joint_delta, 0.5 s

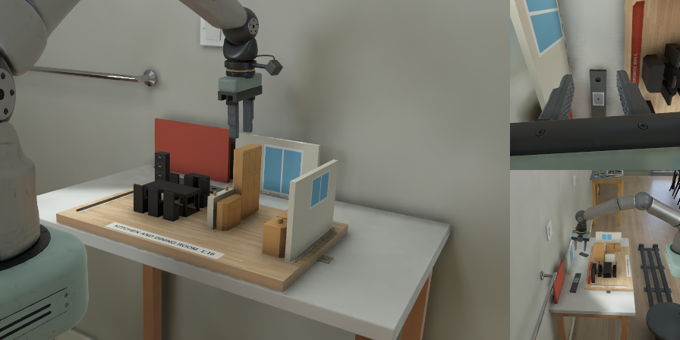R joints -22 53 -31 68 28 61 81, 708 65 165, 9 0 -100, -100 1 -9, 48. Torso joints 529. Base. Camera -236 -490 360, 85 46 -25, 49 -87 5

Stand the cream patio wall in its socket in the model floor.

R595596512300510564496503 B500500500
